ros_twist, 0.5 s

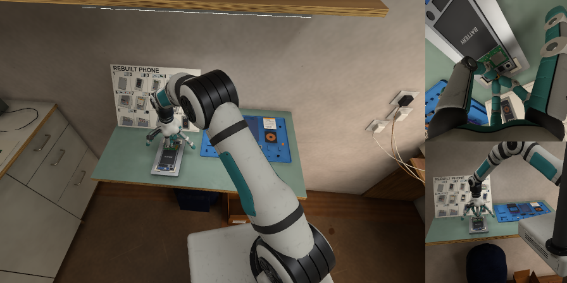R 639 258 36, -1 -1 -100, 97 -26 0, 9, tips 0 -12 132, 105 -34 135, 7 10 133, -7 10 132, -105 -34 135. Base. Camera 17 177 817, 60 -11 -80, -17 -99 0

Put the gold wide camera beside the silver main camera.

twist: {linear: {x: 0.007, y: 0.017, z: -0.012}, angular: {x: 0.00, y: 0.00, z: 0.00}}
gripper: {position: 0.007}
thumb: {thumb_x: 0.000, thumb_y: 0.000, thumb_z: 0.000}
index: {index_x: 0.000, index_y: 0.000, index_z: 0.000}
middle: {middle_x: 0.000, middle_y: 0.000, middle_z: 0.000}
ring: {ring_x: 0.000, ring_y: 0.000, ring_z: 0.000}
little: {little_x: 0.000, little_y: 0.000, little_z: 0.000}
cmd_vel: {linear: {x: 0.000, y: 0.000}, angular: {z: 0.000}}
